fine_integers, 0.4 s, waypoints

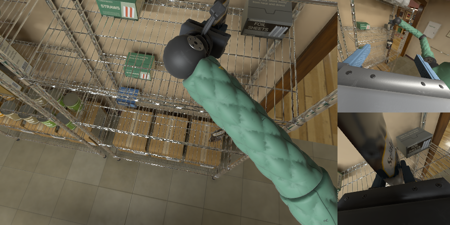R 532 -897 946, 40 -83 -39, -90 -43 0, 34. L 554 94 1043, -8 -99 -7, -100 8 2, 110. Camera 235 -543 1382, 34 -22 -92, -57 -82 -2
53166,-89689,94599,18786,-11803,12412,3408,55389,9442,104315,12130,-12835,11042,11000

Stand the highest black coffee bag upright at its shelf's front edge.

55052,-74481,94594,18886,-11730,12421,2696,55424,9476,104295,12120,-12833,11054,11000
